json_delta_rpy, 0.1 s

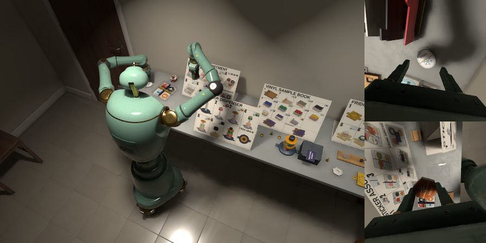R 459 -234 333, 1 1 -100, -100 -1 -1, 51. L 537 256 76, 1 2 -100, 100 0 1, 78. Base. Camera -712 -774 1455, 54 32 -78, 42 -90 -7

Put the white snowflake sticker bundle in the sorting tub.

{"right": {"grip": 0.38}, "left": {"position": {"x": 0.9, "y": 0.2, "z": -10.9}, "rotation": {"roll": 0.0, "pitch": 0.0, "yaw": -1.6}}}
